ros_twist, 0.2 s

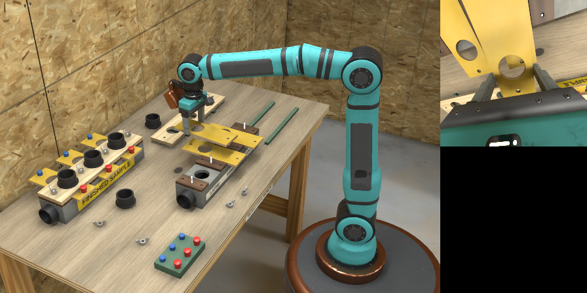R 659 99 146, 0 0 -100, 13 99 0, 78. Base. Camera -120 1549 1157, 35 -75 -56, -91 -42 -1

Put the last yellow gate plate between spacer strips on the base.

twist: {linear: {x: -0.048, y: 0.228, z: -0.001}, angular: {x: -0.02, y: 0.02, z: 0.08}}
gripper: {position: 0.068}
cmd_vel: {linear: {x: 0.000, y: 0.000}, angular: {z: 0.00}}
